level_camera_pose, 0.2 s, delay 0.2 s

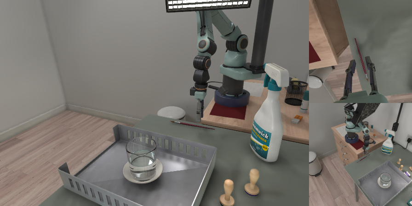R 153 361 699, 0 100 0, -41 0 -91, 28. Camera 412, -2 39 92, 100 5 0
R538590425500600500459500409028

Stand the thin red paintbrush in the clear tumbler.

R538596425500600500459500409028
